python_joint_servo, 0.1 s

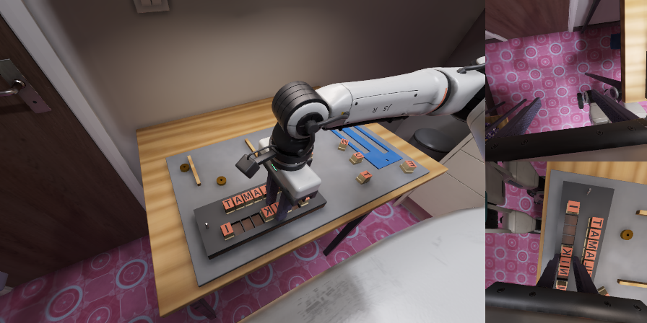R joints 91 57 -92 135 -90 89 -12, 319 -203 56, 0 0 -100, 100 -2 0, 35. L joints 66 72 -46 123 96 -112 50, 350 330 140, 0 0 -100, 0 -100 0, 128. Torso joints 292. Base. Head -25 47. Camera 142 -34 461, 62 -29 -73, -42 -91 0
right.servo_j([1.590, 0.997, -1.600, 2.348, -1.571, 1.557, -0.204])
right.gripper.move(0.035)
left.servo_j([1.154, 1.249, -0.797, 2.155, 1.675, -1.955, 0.881])
left.gripper.move(0.128)
torso.move(0.292)
base.move(0.000, 0.000, 0.000)
head.move(-0.438, 0.820)

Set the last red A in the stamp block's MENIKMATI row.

right.servo_j([1.596, 0.996, -1.595, 2.352, -1.561, 1.561, -0.200])
head.move(-0.436, 0.820)
